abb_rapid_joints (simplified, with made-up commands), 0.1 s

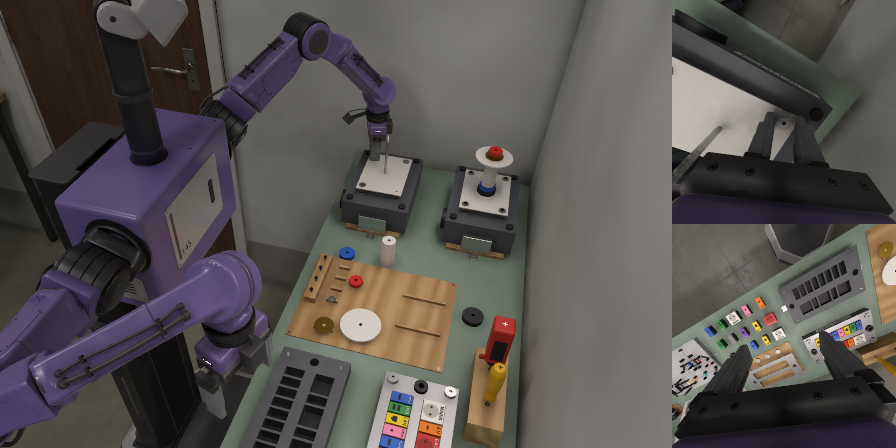R joints 159 79 48 123 64 134 -170, 369 -330 374, 0 0 -100, 29 96 0, 94. L joints 143 43 -41 83 12 -50 -25, 345 666 121, 0 0 -100, -30 95 0, 29. Torso joints 781. Base. Camera 628 -732 1092, -21 72 -66, 96 29 1
T_ROB_R: MoveAbsJ [159.2,78.7,47.9,122.6,64.4,134.2,-170.3], v10, fine, tool0;
T_ROB_R: g_MoveTo 94.0;
T_ROB_L: MoveAbsJ [142.7,43.4,-41.2,82.6,11.9,-49.7,-25.3], v10, fine, tool0;
T_ROB_L: g_MoveTo 28.7;
Set_torso [780.9];
Set_base [0.0,0.0,0.0];

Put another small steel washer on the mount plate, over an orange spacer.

T_ROB_R: MoveAbsJ [159.3,78.8,47.9,122.6,64.3,134.3,-170.3], v10, fine, tool0;
T_ROB_L: MoveAbsJ [144.5,42.1,-42.4,83.4,12.3,-50.9,-24.9], v80, fine, tool0;
